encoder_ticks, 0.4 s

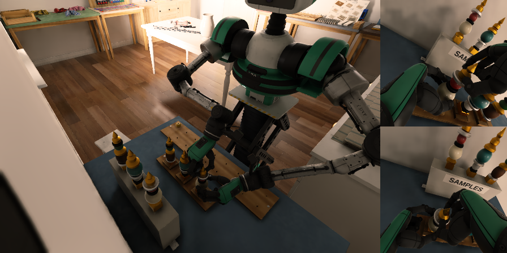R joints 68 11 -81 96 25 -85 100, 495 109 128, 8 26 -96, 97 -23 2, 9, tips 17 29 106, 18 64 108, 6 43 64, -10 41 57, -21 41 52. L joints 61 62 -102 106 114 28 33, 496 116 74, 31 -89 -33, -94 -33 1, 39, tips 15 -17 125, 24 -70 126, 7 -70 125, -10 -43 56, -22 -42 51. Torso joints 294. Base. Camera 797 381 702, -50 -56 -66, -75 66 1
2823,2178,1126,3136,2335,1085,3182,9,17,29,106,18,64,108,6,43,64,-10,41,57,-21,41,52,2740,2750,885,3253,3345,2364,2426,39,15,-17,125,24,-70,126,7,-70,125,-10,-43,56,-22,-42,51,294,0,0,2048

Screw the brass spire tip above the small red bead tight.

2812,2115,1134,3091,2296,969,3285,13,17,26,107,17,67,108,7,43,66,-10,40,58,-21,40,53,2740,2750,885,3255,3347,2365,2423,24,18,-48,116,22,-56,122,6,-54,119,-10,-43,56,-21,-42,51,294,0,0,2048
